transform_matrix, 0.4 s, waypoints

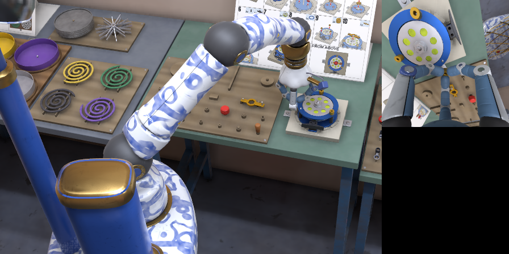R 421 -399 65, 0 -1 -100, -33 94 -1, 8, tips 0 -12 132, 10 6 132, -11 6 132. Base. Camera -878 -301 1317, 69 11 -71, 5 -99 -10
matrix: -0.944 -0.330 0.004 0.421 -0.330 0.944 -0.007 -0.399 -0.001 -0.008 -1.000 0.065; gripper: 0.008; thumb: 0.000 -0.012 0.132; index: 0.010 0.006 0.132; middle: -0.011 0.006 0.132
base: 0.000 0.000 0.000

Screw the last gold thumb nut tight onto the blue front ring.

matrix: -0.900 -0.435 0.004 0.415 -0.435 0.900 -0.009 -0.414 0.000 -0.010 -1.000 0.064; gripper: 0.000; thumb: 0.000 -0.008 0.130; index: 0.003 0.002 0.127; middle: -0.004 0.002 0.128
